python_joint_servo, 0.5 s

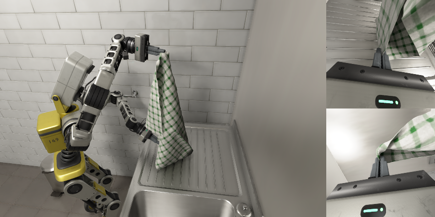R joints 155 21 -110 70 -122 102 -25, 481 -274 642, 67 -73 -14, -9 10 -99, 3. L joints 80 1 -99 91 -157 47 71, 474 -211 70, 58 -64 -50, -74 -67 0, 2. Torso joints 417. Camera 126 -1003 881, 36 76 -54, 89 -45 -3
right.servo_j([2.701, 0.370, -1.913, 1.228, -2.122, 1.775, -0.431])
right.gripper.move(0.003)
left.servo_j([1.394, 0.015, -1.720, 1.593, -2.731, 0.815, 1.246])
left.gripper.move(0.002)
torso.move(0.417)

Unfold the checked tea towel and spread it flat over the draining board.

right.servo_j([2.696, 0.427, -1.920, 1.277, -2.136, 1.736, -0.449])
right.gripper.move(0.000)
left.servo_j([1.444, 0.041, -1.710, 1.600, -2.702, 0.813, 1.202])
left.gripper.move(0.000)
